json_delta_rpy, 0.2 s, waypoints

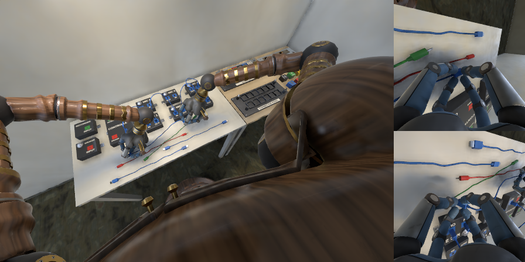R 522 -177 60, 0 49 -87, 70 62 35, 19, tips 0 -18 176, 20 -4 177, -2 20 177, -15 0 175. L 481 202 40, -12 64 -76, -68 51 53, 19, tips 0 19 176, 20 2 177, -3 -20 177, -16 0 175. Base. Camera 94 -31 759, 42 -21 -88, -46 -89 0

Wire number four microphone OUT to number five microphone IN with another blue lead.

{"right": {"position": {"x": -3.6, "y": 3.2, "z": 2.0}, "rotation": {"roll": 0.0, "pitch": -0.7, "yaw": -1.7}, "grip": 0.02, "thumb": {"thumb_x": 0.0, "thumb_y": 0.0, "thumb_z": -0.2}, "index": {"index_x": -3.9, "index_y": 3.4, "index_z": -1.8}, "middle": {"middle_x": 2.4, "middle_y": -4.7, "middle_z": -2.1}, "ring": {"ring_x": 0.1, "ring_y": 0.0, "ring_z": 0.0}}, "left": {"position": {"x": -0.4, "y": -2.9, "z": 5.0}, "rotation": {"roll": -2.6, "pitch": -2.2, "yaw": 1.3}, "grip": 0.08, "thumb": {"thumb_x": 0.0, "thumb_y": 1.0, "thumb_z": 0.5}, "index": {"index_x": -3.9, "index_y": -2.5, "index_z": -2.0}, "middle": {"middle_x": 2.8, "middle_y": 3.1, "middle_z": -1.6}, "ring": {"ring_x": 0.1, "ring_y": 0.0, "ring_z": -0.3}}, "base": {"forward": 0.0, "left": 0.1, "turn_left": 0.0}}
